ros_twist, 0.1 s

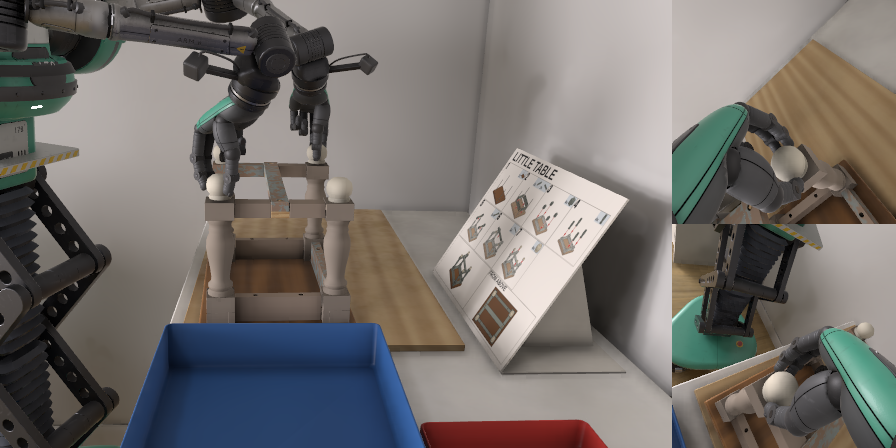R 470 -111 250, 0 -1 -100, -84 55 -1, 35, tips 15 20 124, 23 69 125, 6 71 126, -10 40 66, -21 39 59. L 524 227 250, 0 -1 -100, 23 -97 1, 33, tips 16 -21 124, 23 -70 125, 6 -70 125, -10 -40 64, -21 -40 58. Base. Camera 855 -970 459, -22 94 -27, 97 24 4

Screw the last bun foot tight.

right_twist: {linear: {x: -0.004, y: 0.008, z: 0.002}, angular: {x: 0.00, y: 0.01, z: -2.09}}
right_gripper: {position: 0.018}
right_thumb: {thumb_x: 0.000, thumb_y: 0.025, thumb_z: -0.005}
right_index: {index_x: 0.002, index_y: -0.013, index_z: -0.001}
right_middle: {middle_x: 0.004, middle_y: -0.011, middle_z: -0.006}
right_ring: {ring_x: 0.000, ring_y: 0.000, ring_z: 0.000}
right_little: {little_x: 0.000, little_y: 0.001, little_z: -0.010}
left_twist: {linear: {x: 0.009, y: 0.002, z: 0.003}, angular: {x: -0.01, y: -0.04, z: -2.11}}
left_gripper: {position: 0.018}
left_thumb: {thumb_x: 0.000, thumb_y: 0.000, thumb_z: 0.000}
left_index: {index_x: 0.000, index_y: 0.000, index_z: 0.000}
left_middle: {middle_x: 0.000, middle_y: 0.010, middle_z: 0.002}
left_ring: {ring_x: 0.000, ring_y: 0.000, ring_z: -0.015}
left_little: {little_x: 0.009, little_y: 0.000, little_z: -0.015}
cmd_vel: {linear: {x: 0.000, y: 0.000}, angular: {z: 0.00}}
